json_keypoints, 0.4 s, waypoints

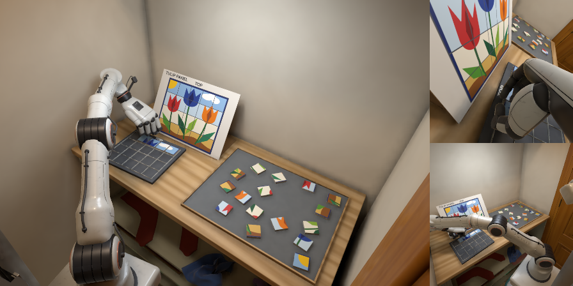R 684 240 38, 12 -1 -99, -12 -99 0, 3, tips 24 48 154, 26 83 156, 9 61 103, -14 57 92, -30 55 83. Base. Camera -213 -435 858, 73 28 -62, 39 -92 4
{"arm": {"points": [669.4, 241.5, 156.9, 685.0, 251.5, 37.8, 682.2, 228.6, 37.7], "thumb": [24.4, 47.6, 153.7], "index": [25.6, 82.8, 155.6], "middle": [8.9, 61.2, 103.5], "ring": [-14.0, 56.9, 92.0], "little": [-29.9, 55.5, 83.0]}, "base": [0.0, 0.0, 0.000]}

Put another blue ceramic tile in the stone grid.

{"arm": {"points": [665.9, 242.0, 144.9, 681.7, 252.0, 25.8, 678.9, 229.0, 25.8], "thumb": [24.4, 49.0, 153.9], "index": [25.6, 84.8, 156.6], "middle": [8.9, 62.2, 105.5], "ring": [-14.0, 56.9, 94.0], "little": [-29.9, 55.5, 85.0]}}
